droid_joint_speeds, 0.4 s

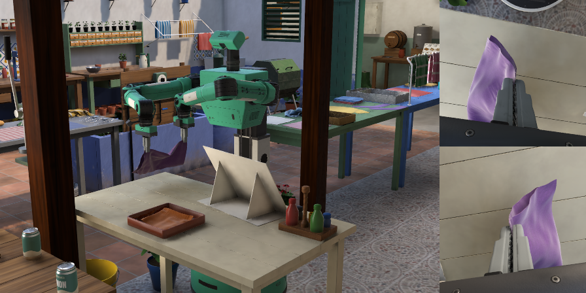R joints 87 21 -89 83 -93 90 64, 644 -55 225, -1 -1 -100, -3 -100 1, 2. L joints 101 9 -104 117 95 -74 104, 384 -55 227, -1 0 -100, 3 100 0, 2. Torso joints 700. Base. Camera 2434 1944 887, -74 -63 -24, -65 76 -1

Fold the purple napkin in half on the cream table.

[0.11, 0.15, 0.07, 0.10, 0.09, 0.13, -0.04, 0.95, 0.05, -0.05, 0.12, -0.05, 0.10, -0.08, 0.00, 1.00, 0.000, 0.000, 0.000, 0.001]
